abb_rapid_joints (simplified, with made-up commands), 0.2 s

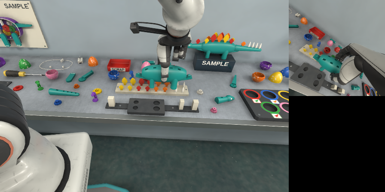R joints 60 7 123 41 41 -100, 403 -372 147, 0 -1 -100, 98 -19 0, 51, tips 22 30 176, 34 102 178, 9 102 178, -14 60 79, -31 59 72. Torso joints 504. Base. Camera -129 -230 491, 76 -9 -65, -12 -99 1
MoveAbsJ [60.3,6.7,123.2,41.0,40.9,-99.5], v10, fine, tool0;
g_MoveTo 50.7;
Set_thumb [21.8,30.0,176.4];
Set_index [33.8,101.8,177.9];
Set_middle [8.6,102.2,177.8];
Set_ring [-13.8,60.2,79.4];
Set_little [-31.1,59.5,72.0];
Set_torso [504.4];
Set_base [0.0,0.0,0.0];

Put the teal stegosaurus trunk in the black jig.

MoveAbsJ [59.8,0.6,131.8,43.1,39.6,-101.2], v300, fine, tool0;
g_MoveTo 36.1;
Set_thumb [23.4,54.6,170.5];
Set_index [32.6,90.8,175.0];
Set_middle [8.1,88.4,173.8];
Set_ring [-14.1,59.9,79.4];
Set_little [-30.6,59.4,71.9];
Set_base [0.0,0.2,0.0];
